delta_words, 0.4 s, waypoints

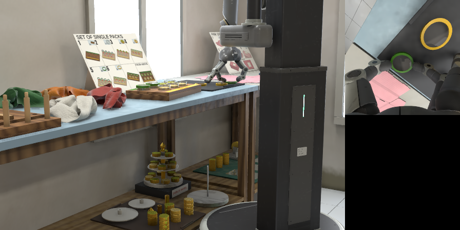R 297 257 2492, 4 100 0, -99 4 -12, 50, tips 0 -39 159, 30 125 157, 0 34 160, -30 121 160. Base. Camera 277, 0 17 99, 100 1 0

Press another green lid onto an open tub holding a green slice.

R up 7 tipaway 0 close 16t500503502i500488509m500493498r500492506 B500500500
